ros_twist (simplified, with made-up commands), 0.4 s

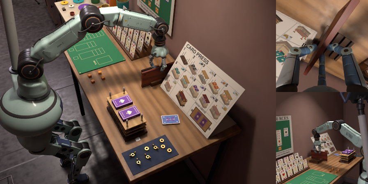R 608 -158 106, -1 -12 -99, 1 99 -12, 30, tips 0 -23 146, 19 11 147, -20 11 147. Base. Camera -28 -1146 1079, 32 63 -71, 89 -45 0

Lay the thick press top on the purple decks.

twist: {linear: {x: 0.000, y: 0.000, z: 0.000}, angular: {x: 0.00, y: 0.00, z: 0.00}}
gripper: {position: 0.013}
thumb: {thumb_x: 0.000, thumb_y: 0.021, thumb_z: -0.001}
index: {index_x: -0.021, index_y: -0.012, index_z: -0.002}
middle: {middle_x: 0.021, middle_y: -0.012, middle_z: -0.002}
cmd_vel: {linear: {x: 0.000, y: 0.000}, angular: {z: 0.000}}
